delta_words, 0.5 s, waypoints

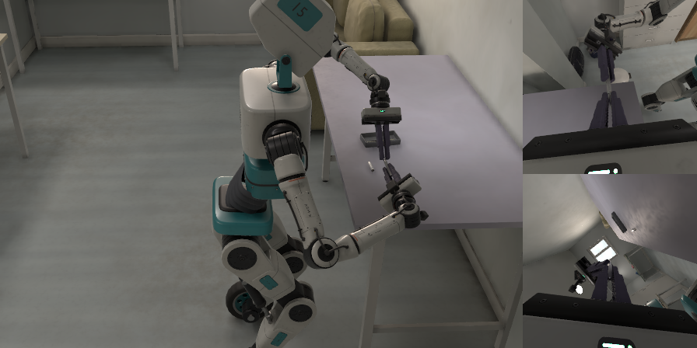R 420 1075 1699, -6 1 100, -72 70 -5, 10. L 416 1063 1766, 4 71 -70, -100 0 -6, 8. Base. Camera 1244, 0 54 84, 100 0 0

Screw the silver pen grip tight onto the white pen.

R right 0 tipnear 4 tipleft 61 close 10 L right 0 tipaway 0 close 8 B500500500
